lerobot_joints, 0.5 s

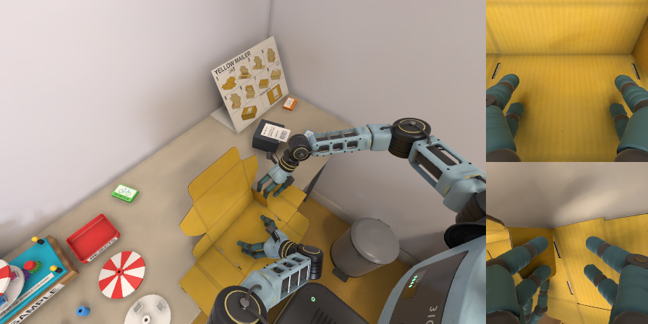R joints 75 47 -92 88 -85 55 -38, 532 -151 827, 13 41 -90, -26 -86 -43, 40, tips 19 -28 131, 19 28 131, -19 28 131, -19 -27 131. L joints 84 6 -128 106 -161 84 38, 469 -1 809, 82 0 -57, 0 -100 0, 103, tips 19 60 131, 19 -60 131, -19 -61 131, -19 60 131. Torso joints 673. Base. Camera 331 249 1595, 38 -46 -80, -75 -66 3
{"right_j1.pos": 74.5, "right_j2.pos": 47.3, "right_j3.pos": -92.5, "right_j4.pos": 88.1, "right_j5.pos": -84.5, "right_j6.pos": 54.6, "right_j7.pos": -37.9, "right_grip.pos": 36, "right_thumb_x.pos": 18.9, "right_thumb_y.pos": -27.8, "right_thumb_z.pos": 130.7, "right_index_x.pos": 18.6, "right_index_y.pos": 28.1, "right_index_z.pos": 131.1, "right_middle_x.pos": -18.6, "right_middle_y.pos": 28.2, "right_middle_z.pos": 131.1, "right_ring_x.pos": -18.6, "right_ring_y.pos": -27.3, "right_ring_z.pos": 131.1, "left_j1.pos": 83.9, "left_j2.pos": 5.6, "left_j3.pos": -127.8, "left_j4.pos": 106.0, "left_j5.pos": -160.6, "left_j6.pos": 83.9, "left_j7.pos": 38.3, "left_grip.pos": 93, "left_thumb_x.pos": 18.6, "left_thumb_y.pos": 59.8, "left_thumb_z.pos": 131.2, "left_index_x.pos": 18.6, "left_index_y.pos": -59.9, "left_index_z.pos": 131.3, "left_middle_x.pos": -18.6, "left_middle_y.pos": -60.8, "left_middle_z.pos": 131.1, "left_ring_x.pos": -18.6, "left_ring_y.pos": 60.4, "left_ring_z.pos": 131.2, "t1.pos": 672.5, "forward.pos": 0.0, "left.pos": 0.0, "turn_left.pos": 0.0}

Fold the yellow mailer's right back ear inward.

{"right_j1.pos": 77.6, "right_j2.pos": 40.0, "right_j3.pos": -97.6, "right_j4.pos": 93.8, "right_j5.pos": -102.9, "right_j6.pos": 54.9, "right_j7.pos": -35.3, "right_grip.pos": 36, "right_thumb_x.pos": 19.0, "right_thumb_y.pos": -27.9, "right_thumb_z.pos": 130.7, "right_index_x.pos": 18.6, "right_index_y.pos": 27.9, "right_index_z.pos": 131.1, "right_middle_x.pos": -18.6, "right_middle_y.pos": 28.6, "right_middle_z.pos": 131.2, "right_ring_x.pos": -18.6, "right_ring_y.pos": -28.6, "right_ring_z.pos": 131.1, "left_j1.pos": 83.1, "left_j2.pos": 5.4, "left_j3.pos": -128.5, "left_j4.pos": 104.7, "left_j5.pos": -161.2, "left_j6.pos": 82.9, "left_j7.pos": 38.6, "left_grip.pos": 93, "left_thumb_x.pos": 18.6, "left_thumb_y.pos": 59.9, "left_thumb_z.pos": 131.2, "left_index_x.pos": 18.6, "left_index_y.pos": -60.2, "left_index_z.pos": 131.2, "left_middle_x.pos": -18.6, "left_middle_y.pos": -53.3, "left_middle_z.pos": 133.1, "left_ring_x.pos": -18.6, "left_ring_y.pos": 57.4, "left_ring_z.pos": 131.2, "t1.pos": 671.7, "forward.pos": 0.1, "left.pos": 0.0, "turn_left.pos": 0.0}
